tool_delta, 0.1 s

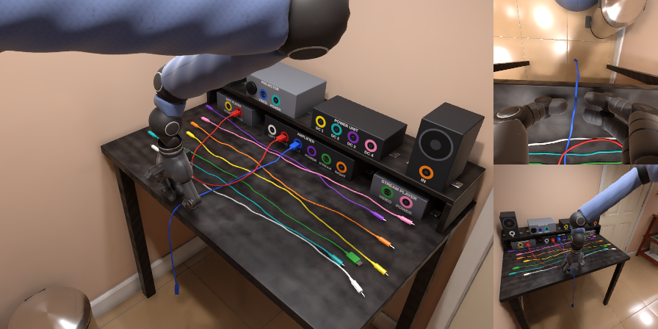R -169 755 845, 5 100 7, -68 -2 74, 24, tips 0 -24 159, 15 23 160, -15 23 160. Base. Camera 775, 1 60 80, 100 -1 0

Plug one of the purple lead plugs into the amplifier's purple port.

R499500512500500500499t500500500i500501500m500500500 B500500500
